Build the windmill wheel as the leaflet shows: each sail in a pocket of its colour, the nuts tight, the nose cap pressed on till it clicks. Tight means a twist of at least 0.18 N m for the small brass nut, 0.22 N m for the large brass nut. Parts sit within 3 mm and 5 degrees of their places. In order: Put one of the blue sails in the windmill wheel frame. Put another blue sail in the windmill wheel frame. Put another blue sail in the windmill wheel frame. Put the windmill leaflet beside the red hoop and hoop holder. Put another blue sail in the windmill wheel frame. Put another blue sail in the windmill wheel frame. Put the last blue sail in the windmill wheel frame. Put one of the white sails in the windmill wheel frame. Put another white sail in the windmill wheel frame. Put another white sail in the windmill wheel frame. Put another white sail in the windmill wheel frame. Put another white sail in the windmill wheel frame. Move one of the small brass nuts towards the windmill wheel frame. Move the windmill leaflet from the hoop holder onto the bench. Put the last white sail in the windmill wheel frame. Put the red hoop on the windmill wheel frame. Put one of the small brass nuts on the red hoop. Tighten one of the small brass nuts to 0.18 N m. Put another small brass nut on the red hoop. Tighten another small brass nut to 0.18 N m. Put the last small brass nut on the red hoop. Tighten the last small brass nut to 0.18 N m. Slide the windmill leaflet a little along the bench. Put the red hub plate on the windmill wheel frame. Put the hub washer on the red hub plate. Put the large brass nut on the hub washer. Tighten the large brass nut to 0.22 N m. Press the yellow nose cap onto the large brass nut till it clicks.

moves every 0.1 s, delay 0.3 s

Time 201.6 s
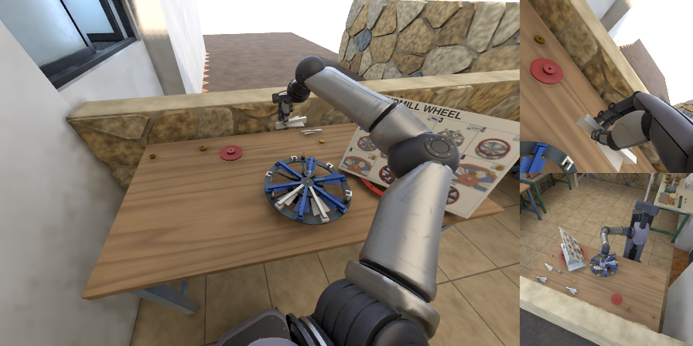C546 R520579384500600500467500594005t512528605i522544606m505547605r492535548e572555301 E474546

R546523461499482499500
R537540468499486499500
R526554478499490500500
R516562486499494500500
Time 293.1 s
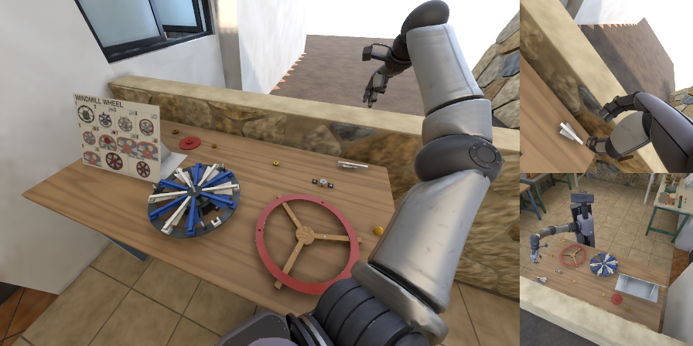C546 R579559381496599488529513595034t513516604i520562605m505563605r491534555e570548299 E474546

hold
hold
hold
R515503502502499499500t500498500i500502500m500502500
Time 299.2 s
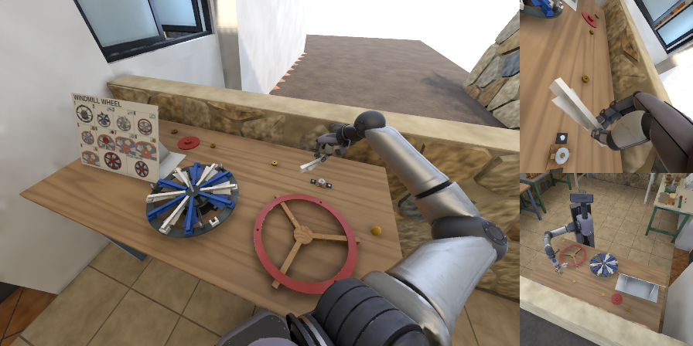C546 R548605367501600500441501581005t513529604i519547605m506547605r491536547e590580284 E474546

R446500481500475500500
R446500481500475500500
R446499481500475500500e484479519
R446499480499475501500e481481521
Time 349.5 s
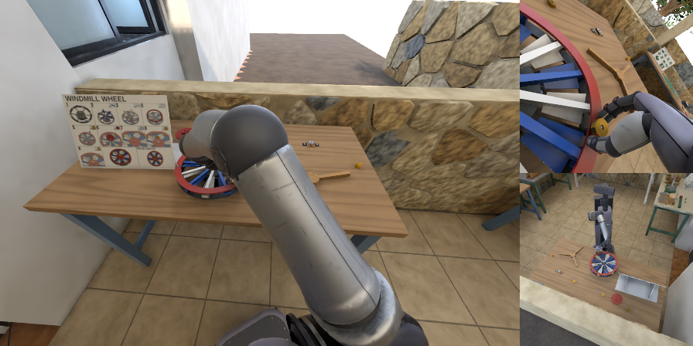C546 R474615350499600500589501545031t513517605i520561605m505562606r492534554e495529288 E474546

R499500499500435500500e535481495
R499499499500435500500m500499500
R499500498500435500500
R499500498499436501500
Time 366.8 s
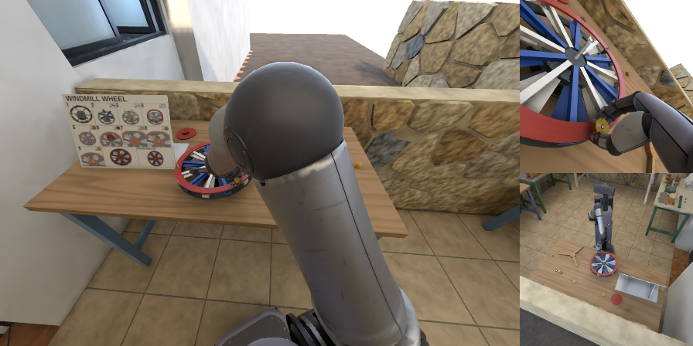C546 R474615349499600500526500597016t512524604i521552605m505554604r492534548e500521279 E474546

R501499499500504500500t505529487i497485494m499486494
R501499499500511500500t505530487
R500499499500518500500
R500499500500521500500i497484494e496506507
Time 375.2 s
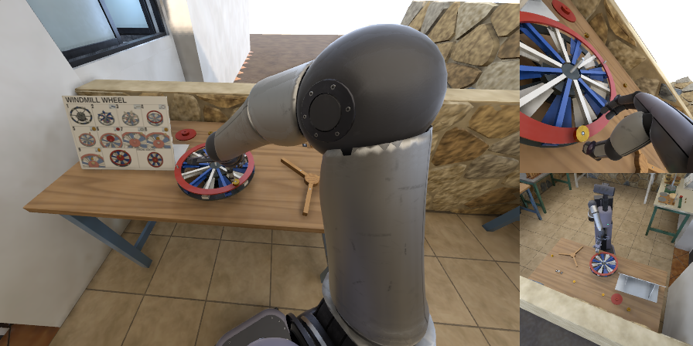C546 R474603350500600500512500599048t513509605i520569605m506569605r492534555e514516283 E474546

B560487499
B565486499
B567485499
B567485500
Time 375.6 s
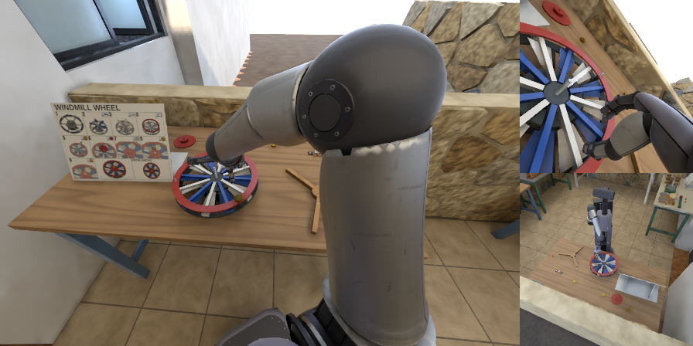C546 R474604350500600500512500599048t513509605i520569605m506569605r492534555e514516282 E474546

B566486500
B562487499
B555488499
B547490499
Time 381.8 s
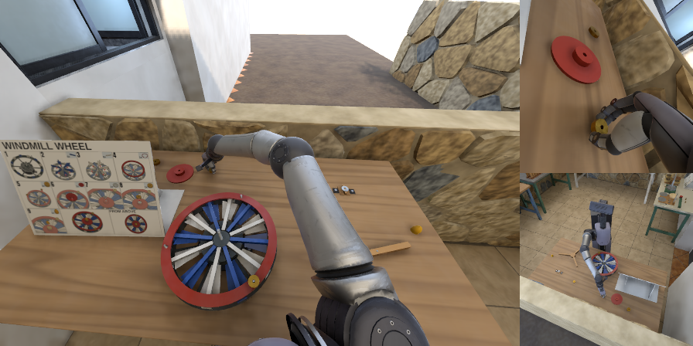C546 R444629380500600500435500576018t513523604i521553605m506555605r492534552e513559316 E474546

R507452471500482500500t502515496i499492497m500493497r500500498
R508462467499479500500r500501498
R508472465499477500500t502517495i499491497m500492497
R509481464499476500500r500501499
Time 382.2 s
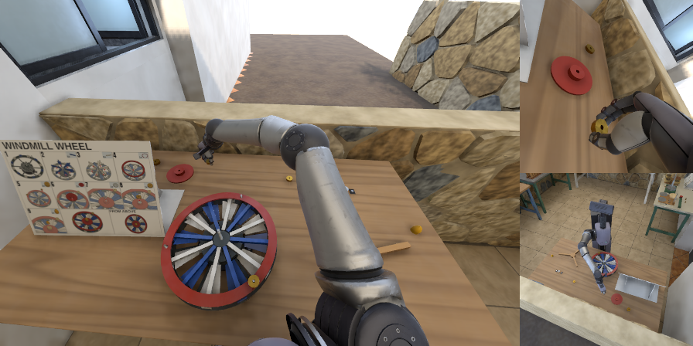C546 R445615376500600500429500570018t512523604i520553605m505555605r492534550e518552315 E474546

R509487464500476500500
R509491465500477499500r500501499e528506501
R508495465500477499500e525507501
R508497465500477499500
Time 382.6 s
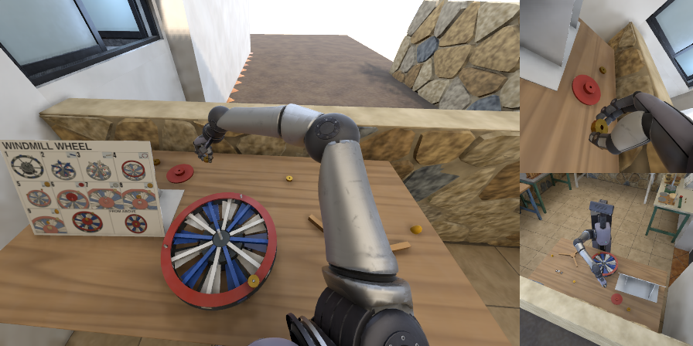C546 R447604366500600500414500551017t513523605i520552605m506554605r492535548e528547313 E474546

R508499465499477500500
R509499464499477500500
R508499466499478500500
R508499468500479499500
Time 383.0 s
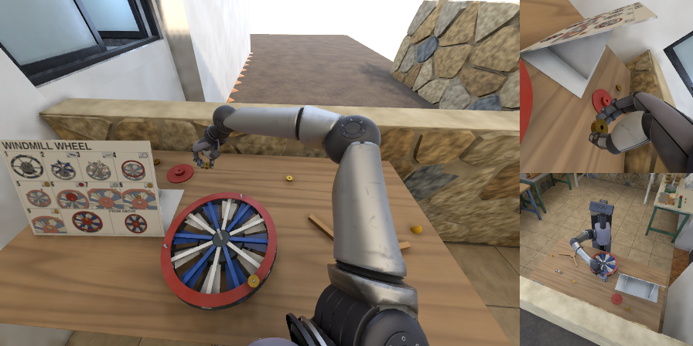C546 R450602354501600500404501526017t513523604i520552605m506554605r492536547e537548314 E474546

R505499476500484499500
R503499485
R501499493500496500500
R500500497
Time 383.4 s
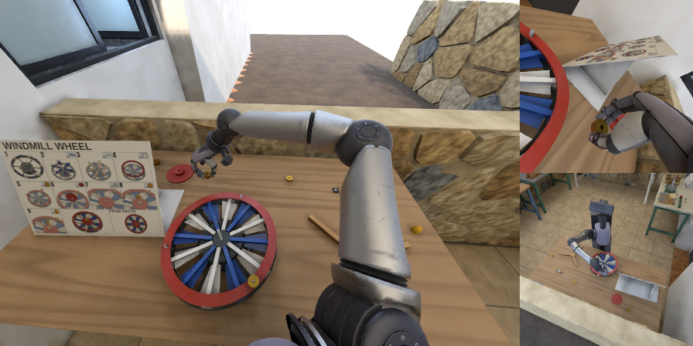C546 R454602342501600500400501498017t513523605i520552605m506554605r492536547e543551314 E474546

hold
hold
hold
hold
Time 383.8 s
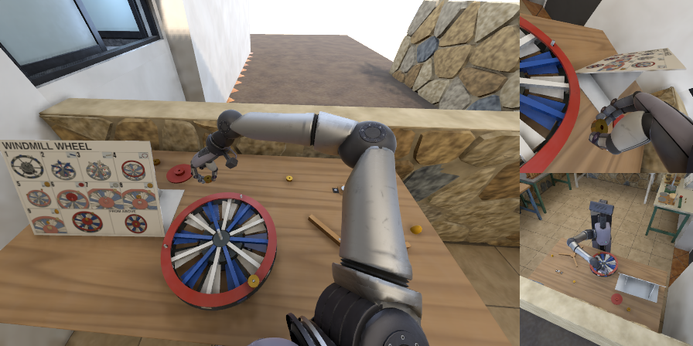C546 R454602340501600500400501492017t513523604i520552605m506554605r492536547e544551314 E474546

R499500499
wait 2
B496501505
B485504518
B470507536
B457510552
B449511562
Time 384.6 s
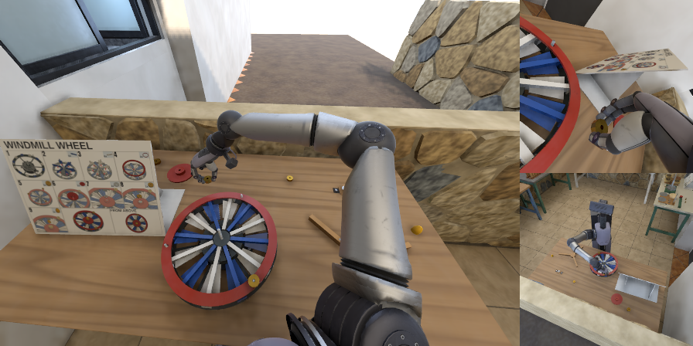C546 R454603339501600500400501493017t513523605i520552605m506554605r492536547e544551312 E474546

B447511564
B452510558
B464508544
B480505526
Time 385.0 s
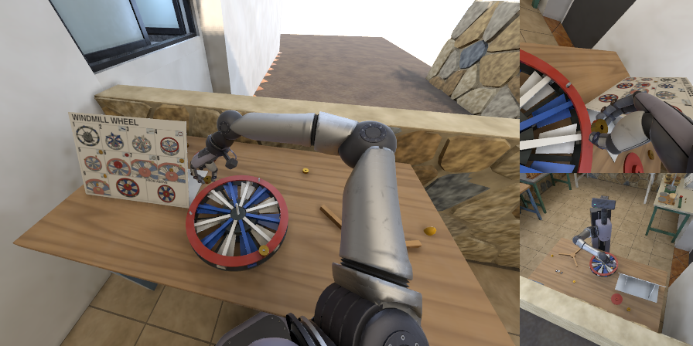C546 R454602340501600501400501492017t513523605i520552605m506554605r492536547e544551314 E474546

hold
hold
hold
hold
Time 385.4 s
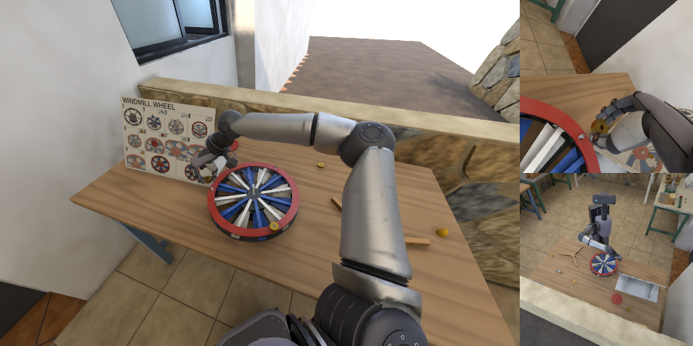C546 R454602340501600501400501493017t513523605i520552605m506554605r492536547e544551315 E474546

R499498497
hold
hold
R500507500
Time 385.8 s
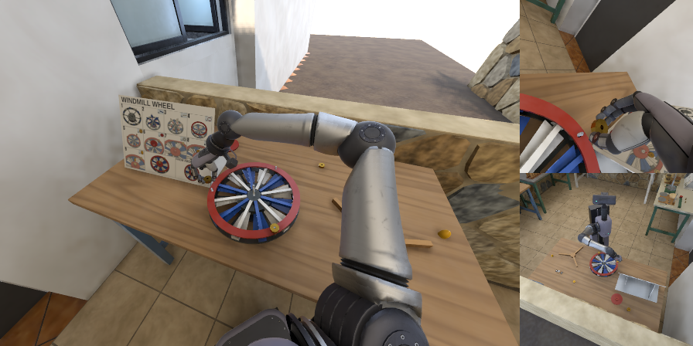C546 R454602340501600500400501493017t513523605i520552605m506554605r492536547e544551314 E474546

R501514500
R501520500
R501520500500497500500
R500514499500478500500
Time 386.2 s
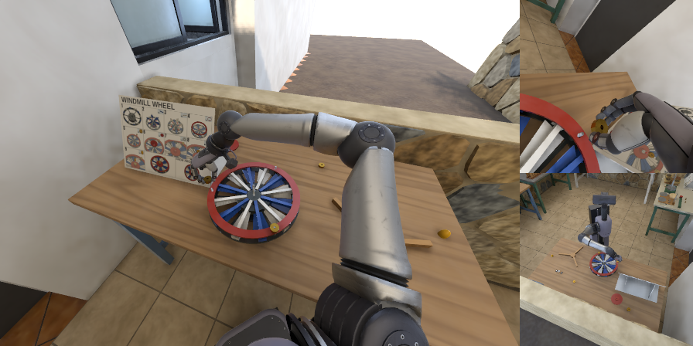C546 R454603340501600500400501493017t513523605i520552605m506554605r492536547e544551314 E474546

R500507499500456499500
R499502499500439500500
R498500499499431500500
R498499498499429500500
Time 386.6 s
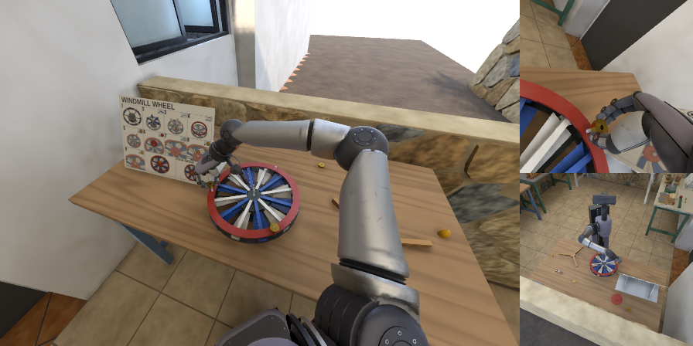C546 R455610341502600501404502474017t513523605i520552605m506554605r492536547e541557316 E474546

R499499498498432500500e432519500
R499498497499451500500
R500499498499473500500
hold
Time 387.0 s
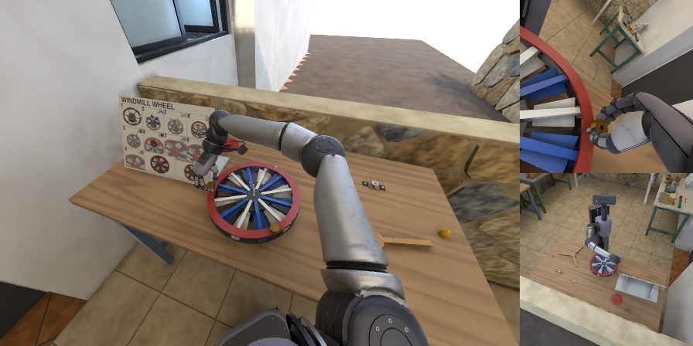C546 R455610340501600501450502413017t513523605i520552605m506554605r492536547e523563319 E474546

hold
hold
hold
R500500499500500501500
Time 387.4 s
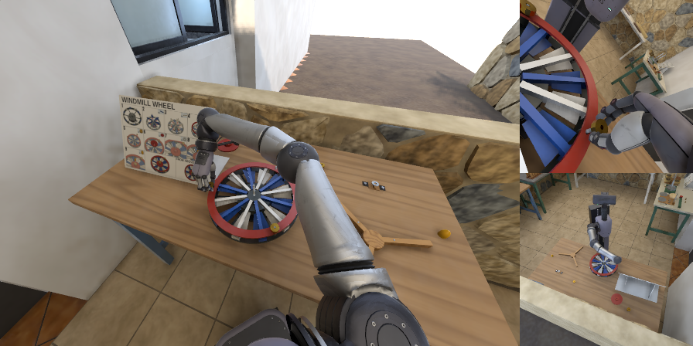C546 R455610340501600500472500404017t513523605i520552605m506554605r492536547e515565318 E474546

R501501499500500502500
R501505499499500503500
R501508499
R500510499t503516495m499492496
R500509499
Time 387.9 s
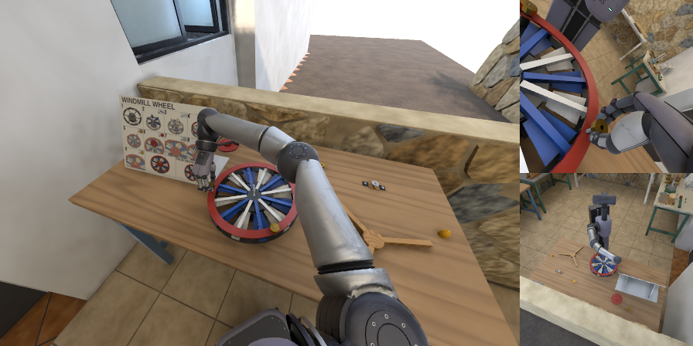C546 R455610340500600500472500404017t513523605i520552605m506554605r492536547e516566318 E474546

R500506499
hold
hold
hold
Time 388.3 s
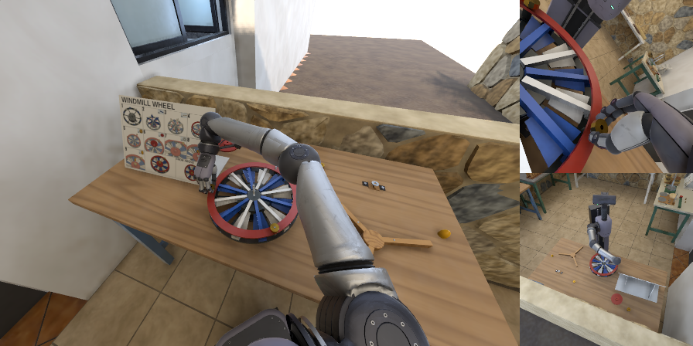C546 R455614340498600499472499404017t514523605i520552605m505554604r492536547e517567319 E474546

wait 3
Rt500516495m500493497
R500498499
hold
hold
R500498499500522500500
R500499499500545499500
R500498500500563499500
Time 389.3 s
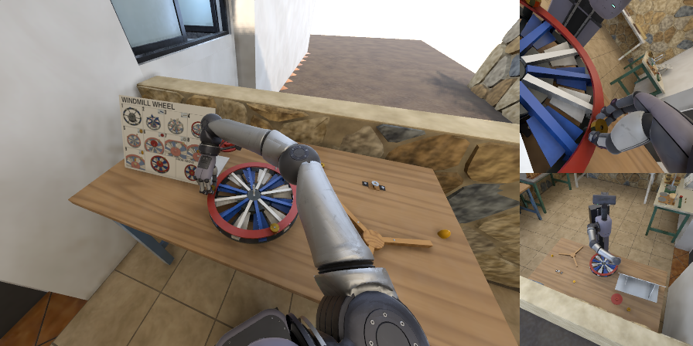C546 R455614340498600499472499404017t514524604i520553605m505554604r492536547e517568319 E474546

R500498500499569500500e563486496
R499499500499570501500
R499499500499570501500
R499498500499566501500
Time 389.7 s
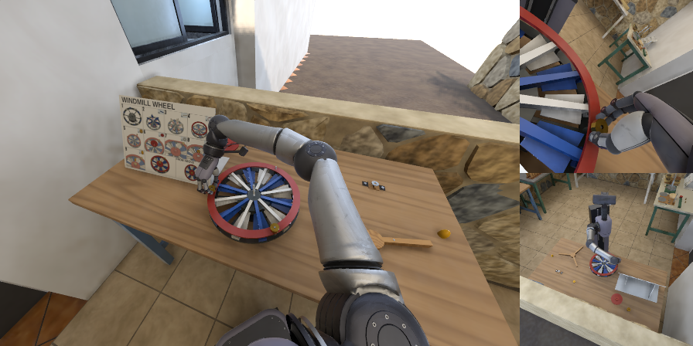C546 R455614341500600500431500427017t512524604i520553605m505555604r492536547e533564319 E474546

R499498500499562501500
R498499499499558501500
R499499499500556501500e459419459
R499499499500554500500
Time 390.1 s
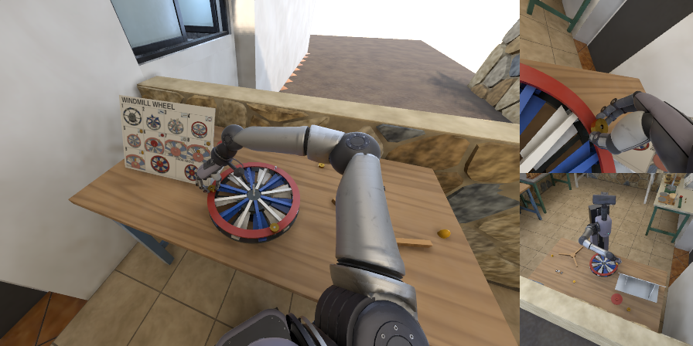C546 R455614341501600500400500496017t513524604i520553605m505555604r492536547e544553314 E474546

R501499500500554500500
R502498501500553500500
R502498502500555500500
R502498502500560499500
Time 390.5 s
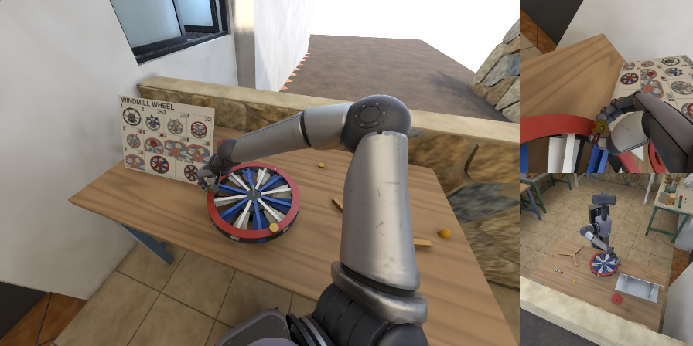C546 R454614340500600499417500555017t511523604i520551605m505554604r492536547e526527299 E474546

R502499501500565499500e440506458
R502499500500569499500e463513485
R501499500501570499500e481517512
R501499499501570499500e491523531
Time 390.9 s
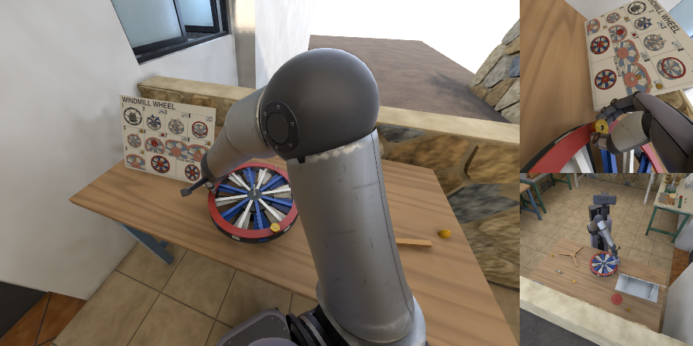C546 R455614341499600498466501594017t512523604i520552605m505554604r492536547e499520277 E474546

R502499499501570499500e490530537
R502499499500570499500e488536538
R502499498500570499500
R502499498499570499500e480544527
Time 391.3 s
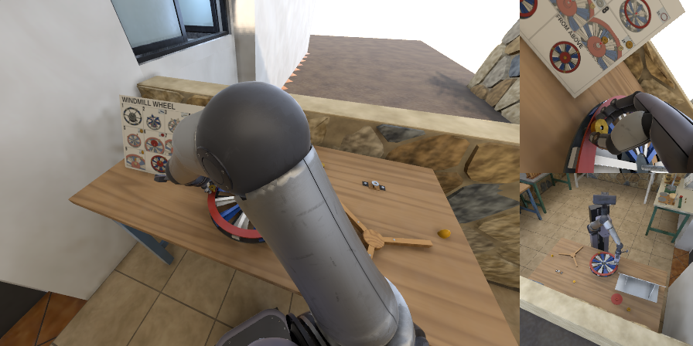C546 R455614341499600499543501590017t512523604i520552605m505554604r492536547e493527283 E474546

R501499498500570499500
R501499497499570499500
R500499497500563499500
R500499497500542499500
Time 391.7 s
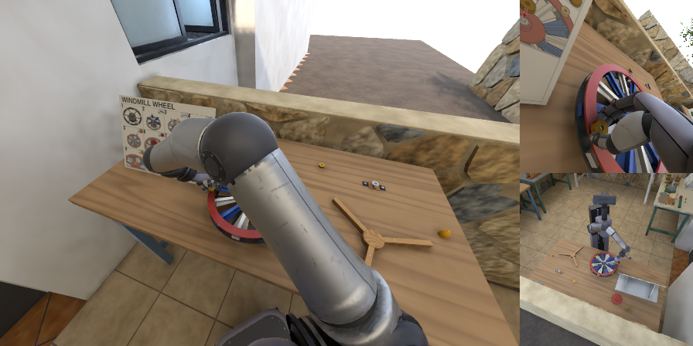C546 R455614341499600500595501532017t512523604i520552605m505554604r492536547e487541293 E474546

R500498497500521500500
R500498497500507500500
hold
hold
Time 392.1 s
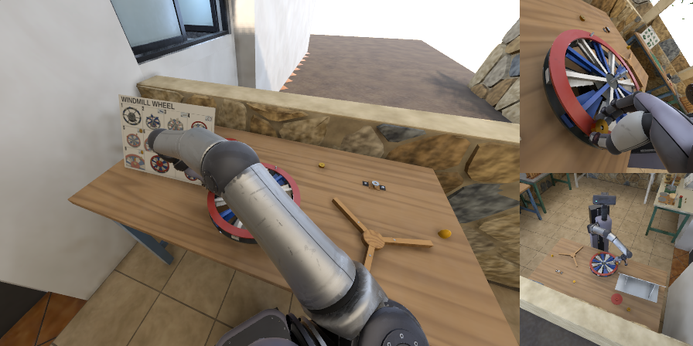C546 R455614341500600500595500468017t512523604i520552605m505554604r492536547e484552297 E474546

Rt502515496m500494498
R499499498t501507498i499497499m500497499
Rt500499500i500501500m500501500
R499499498500495500500t500498500i500502500m500502500
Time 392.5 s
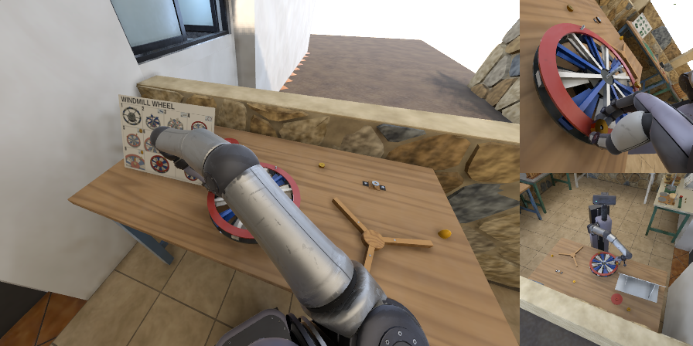C546 R455614341500600500593500464017t513523604i520552605m505554604r492536547e485552298 E474546

R500499499500477500500t500497500i500503500m500503500
R500499499500456500500t499496500i500503500m500504500
R501499500500439500500t499496500i500507500m500504500r500499503e512457482
R500498499500431500500r500498505e520453483
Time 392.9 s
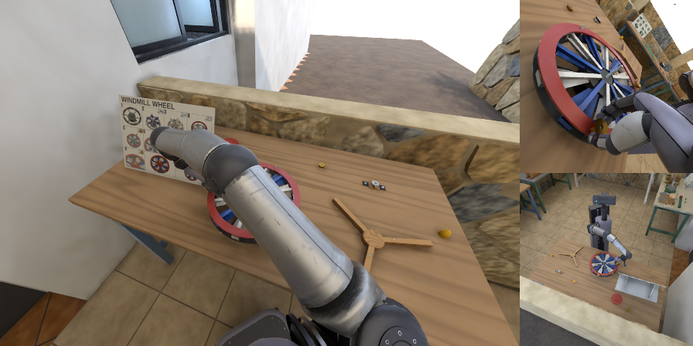C546 R455614341500600500594500467021t513521605i521554605m505556604r492536547e484551297 E474546

R500498500500429500500t500499500i499504500m500502501r500498505
R499498499500429500500r500499505e530457485
R499498498500430500500
R499499498500430500500r500500503
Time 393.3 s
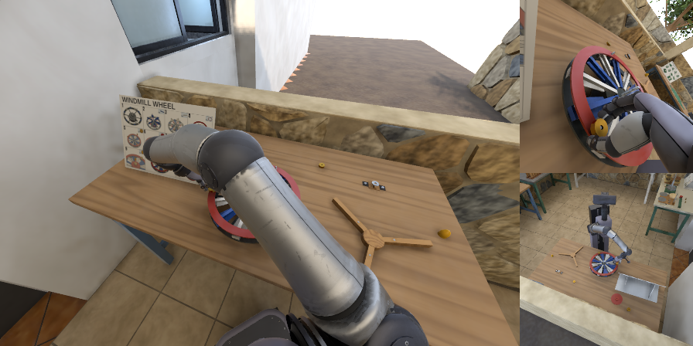C546 R455615341500600500595500531030t513517605i521561605m505560604r492534551e489537292 E474546

R499499498500430501500
R499500498500429501500
R500499498500430501500e549486509
R500500498500431500500
